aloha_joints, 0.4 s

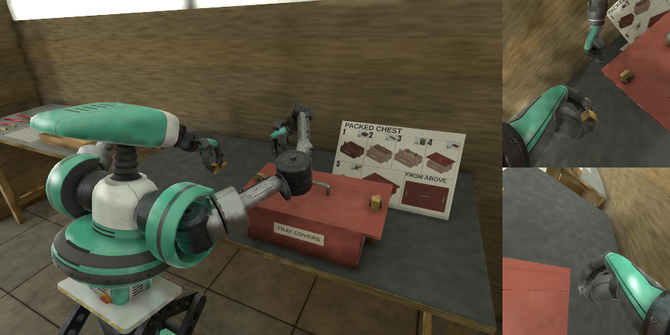R joints 116 35 -89 58 120 -74 -45, 666 -156 964, -1 -1 -100, 37 93 -1, 4, tips 15 38 124, 24 56 125, 6 56 125, -10 40 66, -21 39 60. L joints 128 24 -82 128 70 -100 98, 414 -29 1010, 20 0 -98, -98 5 -20, 16, tips 15 -30 124, 24 -61 126, 6 -62 125, -10 -43 56, -22 -41 51. Torso joints 146. Base. Camera -323 -648 1499, 75 48 -47, 51 -86 -6
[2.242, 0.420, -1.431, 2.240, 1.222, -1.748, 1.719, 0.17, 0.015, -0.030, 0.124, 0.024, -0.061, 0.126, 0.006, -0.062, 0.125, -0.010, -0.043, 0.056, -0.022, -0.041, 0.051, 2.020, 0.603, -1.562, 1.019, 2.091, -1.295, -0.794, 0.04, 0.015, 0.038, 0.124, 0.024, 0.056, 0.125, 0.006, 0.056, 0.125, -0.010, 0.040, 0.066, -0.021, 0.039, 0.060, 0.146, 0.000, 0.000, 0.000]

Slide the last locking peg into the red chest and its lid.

[2.302, 0.066, -1.520, 1.967, 1.231, -1.742, 1.864, 0.01, 0.017, -0.042, 0.121, 0.023, -0.055, 0.124, 0.006, -0.057, 0.124, -0.011, -0.042, 0.056, -0.021, -0.041, 0.051, 2.021, 0.605, -1.561, 1.020, 2.090, -1.293, -0.792, 0.04, 0.015, 0.037, 0.124, 0.023, 0.056, 0.125, 0.006, 0.057, 0.125, -0.010, 0.040, 0.067, -0.021, 0.039, 0.060, 0.146, 0.000, 0.000, 0.000]
